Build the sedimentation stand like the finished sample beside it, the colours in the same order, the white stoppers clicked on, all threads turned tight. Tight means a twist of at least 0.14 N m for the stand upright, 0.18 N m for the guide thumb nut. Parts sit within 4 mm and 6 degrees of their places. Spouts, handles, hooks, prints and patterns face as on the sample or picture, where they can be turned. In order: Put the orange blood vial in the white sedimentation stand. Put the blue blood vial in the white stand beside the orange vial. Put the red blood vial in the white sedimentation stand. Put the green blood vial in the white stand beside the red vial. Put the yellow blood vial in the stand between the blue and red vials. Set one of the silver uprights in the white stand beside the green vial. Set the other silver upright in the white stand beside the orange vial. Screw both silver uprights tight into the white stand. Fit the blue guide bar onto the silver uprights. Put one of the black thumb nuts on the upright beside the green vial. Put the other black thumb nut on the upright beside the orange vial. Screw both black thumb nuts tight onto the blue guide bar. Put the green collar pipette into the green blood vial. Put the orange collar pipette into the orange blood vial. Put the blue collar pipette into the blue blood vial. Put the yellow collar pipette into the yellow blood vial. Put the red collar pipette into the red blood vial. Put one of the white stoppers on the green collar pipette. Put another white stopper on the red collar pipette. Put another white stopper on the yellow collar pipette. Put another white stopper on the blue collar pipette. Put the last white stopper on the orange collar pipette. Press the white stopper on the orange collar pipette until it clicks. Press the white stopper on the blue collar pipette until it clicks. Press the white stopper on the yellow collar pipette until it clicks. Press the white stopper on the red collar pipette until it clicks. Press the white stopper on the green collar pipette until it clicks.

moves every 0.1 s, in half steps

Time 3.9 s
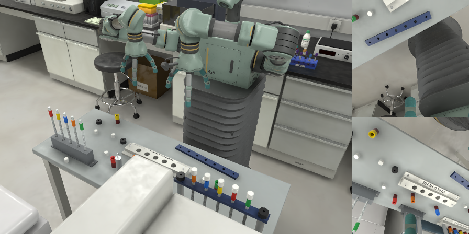C535 R461640536500600500585500447142t500418647i571541647m429541647e426610589 L512628477500600500415500553142t500582647i571459647m429459647e581579466

R502498501 L504498501
R504492501 L502492501
R504478501e501482498 L502478501e496484501
R504458501e501464498 L502460501e496466501
R502444501e501448498 L504444501e498450501
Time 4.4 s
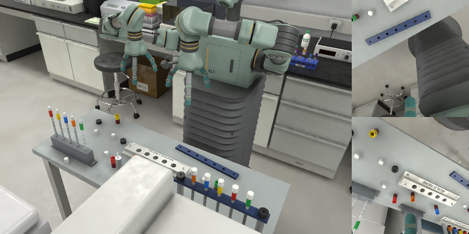C535 R461638536500600500585500447142t500418647i571541647m429541647e426607589 L512625477500600500415500553142t500582647i571459647m429459647e581577467

R502440501e499444498 L504440501e498446499
R502450501e499452498 L504450501e497452497
L502468501
hold
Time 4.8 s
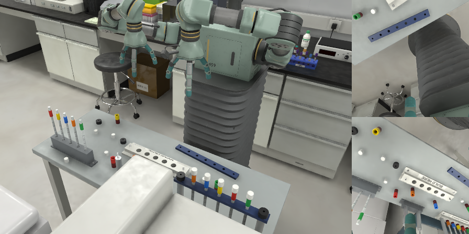C535 R461630536500600500585500447142t500418647i571541647m429541647e426599589 L512617477500600500415500553142t500582647i571459647m429459647e581568466

R504494499
hold
R504494501
hold
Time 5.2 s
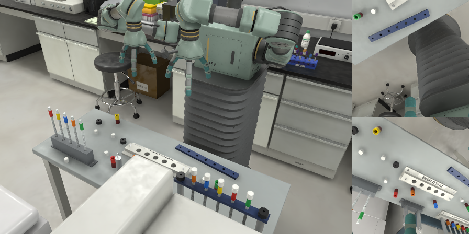C535 R461629535500600500585500447142t500418647i571541647m429541647e426599589 L511617477500600500415500553142t500582647i571459647m429459647e581568466

hold
B501499500
B505492501
B512480502
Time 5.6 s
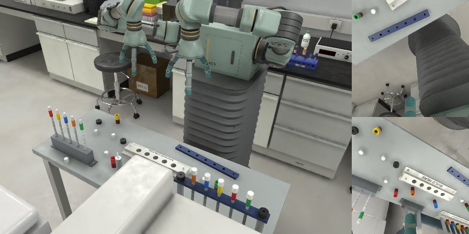C535 R460629536500600500585500447142t500418647i571541647m429541647e424599589 L511617477500600500415500553142t500582647i571459647m429459647e579568466

B520466503
B526457503
B529452503
B529453503
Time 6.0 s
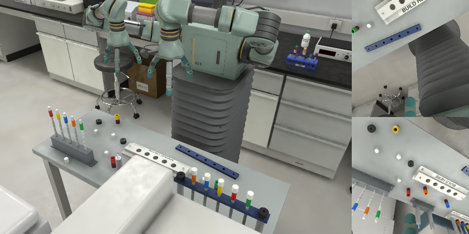C535 R441630535500600500585500447142t500418647i571541647m429541647e406599588 L492617477500600500415500552142t500582647i571459647m429459647e561568467

B525459503
B517472502
B508487501
hold
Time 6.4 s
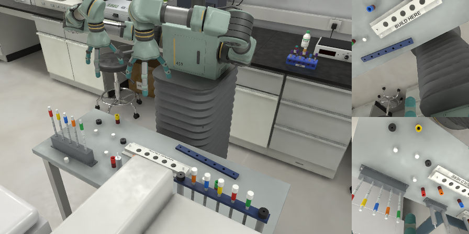C535 R425630534501600500585499448142t500418647i571541647m429541647e391599586 L476617477501600500414501552142t500582647i571459647m429459647e549568467

hold
hold
hold
hold
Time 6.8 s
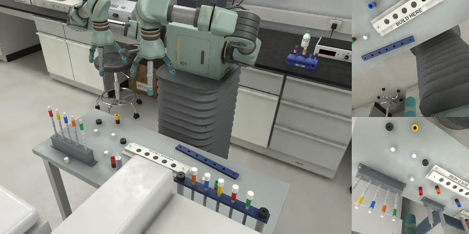C535 R428629534500600500586500448142t500418647i571541647m429541647e391599587 L480617477500600500414500552142t500582647i571459647m429459647e548568467

hold
hold
hold
hold
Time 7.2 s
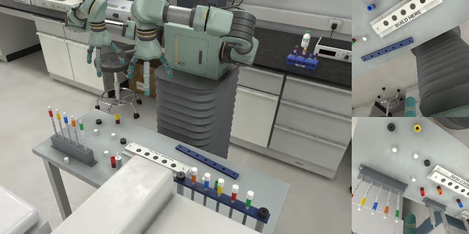C535 R426629534500600500585500448142t500418647i571541647m429541647e391599587 L478617477500600500414500552142t500582647i571459647m429459647e548568467

hold
hold
hold
hold
